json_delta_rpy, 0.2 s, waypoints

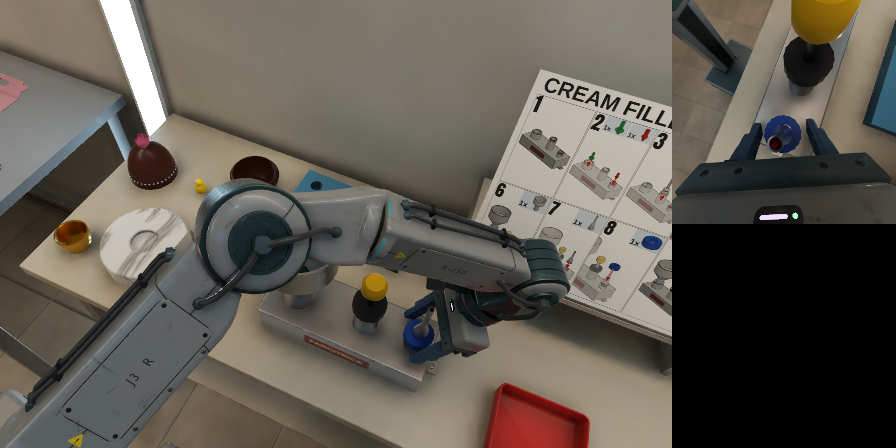R 546 -241 93, -25 40 -88, 85 52 0, 62. Camera 219 -242 765, 53 26 -81, 51 -86 6

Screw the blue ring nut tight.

{"arm": {"position": {"x": -1.2, "y": -1.1, "z": -1.0}, "rotation": {"roll": -0.9, "pitch": -0.6, "yaw": 28.5}}}
